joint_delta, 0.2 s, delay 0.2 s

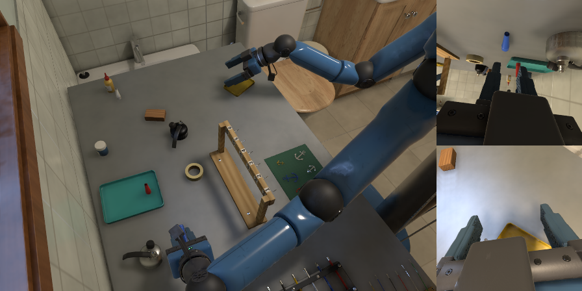R joints -32 29 85 2 -60 -2, 665 162 69, 67 46 -58, 56 -83 0, 94. L joints 75 52 47 50 -106 86, 395 738 71, 66 -37 -65, 51 86 3, 28. Torso joints 614. Base. Camera 166 906 831, 35 -48 -81, -80 -61 2

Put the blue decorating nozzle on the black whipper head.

R500500499500500500500 L517483405582547445500 B500500500
